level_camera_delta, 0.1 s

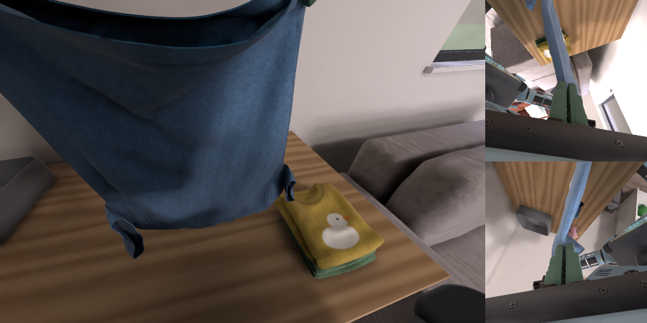R 58 -36 204, -71 70 -12, 54 42 -72, 2. L -201 -38 135, 66 70 28, 7 -42 90, 2. Base. Head -16 38. Camera 1164, 0 62 78, 100 0 0

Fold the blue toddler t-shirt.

R499499499500500500499 L499500498500500500499 B469529500
